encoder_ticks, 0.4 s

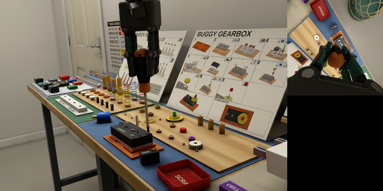R joints 108 40 70 108 -79 -78 44, 712 -123 196, 0 0 -100, -34 94 0, 30. Torso joints 710. Camera 213 -557 291, 73 64 -24, 65 -76 -6
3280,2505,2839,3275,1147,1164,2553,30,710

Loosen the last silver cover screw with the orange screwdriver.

3256,2512,2869,3271,1136,1144,1996,21,709
